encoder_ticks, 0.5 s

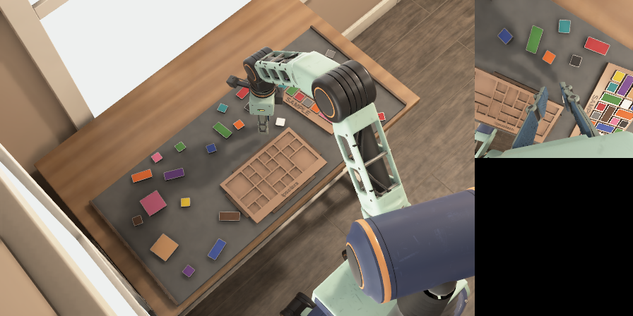R joints 14 37 5 100 -4 43 -48, 533 -84 57, 1 0 -100, 67 -74 0, 32. Torso joints 324. Base. Camera -90 438 1547, 36 -24 -90, -66 -75 -7
2202,2466,2107,3184,2000,2541,1500,32,324,0,0,2048

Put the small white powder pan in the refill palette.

2211,2468,2105,3185,2000,2538,1491,32,324,0,0,2048
